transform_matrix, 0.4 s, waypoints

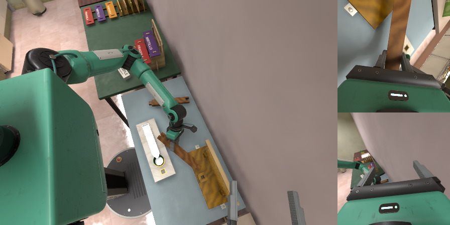R 508 -234 591, 47 88 -7, 88 -48 1, 110. L 391 22 116, -25 -51 -83, -68 -52 52, 40. Camera 339 -165 984, 9 41 -91, 95 -32 -5
right matrix: 0.025 0.880 0.475 0.508 0.067 -0.475 0.877 -0.234 0.997 0.009 -0.071 0.591; gripper: 0.110
left matrix: 0.693 -0.677 -0.248 0.391 -0.688 -0.520 -0.506 0.022 0.214 0.521 -0.826 0.116; gripper: 0.040

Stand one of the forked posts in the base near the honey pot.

right matrix: 0.025 0.880 0.475 0.508 0.067 -0.476 0.877 -0.234 0.997 0.010 -0.071 0.591
left matrix: 0.904 -0.287 -0.317 0.385 -0.426 -0.672 -0.606 0.010 -0.040 0.683 -0.730 0.151; gripper: 0.030
